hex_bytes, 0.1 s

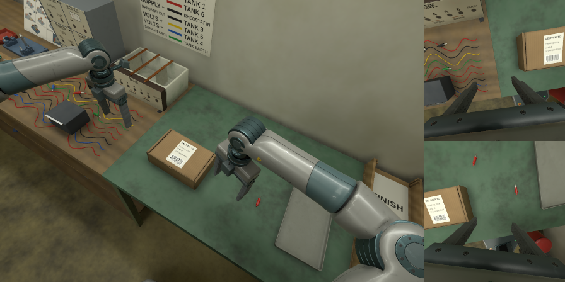R 118 645 314, -1 100 1, 64 1 -77, 100. L -295 640 566, 0 100 0, 85 0 -52, 100. Base. Camera 1687, 8 80 60, 100 -10 0

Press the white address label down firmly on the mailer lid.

8038067FF80780980738580080080080080080038E800800800
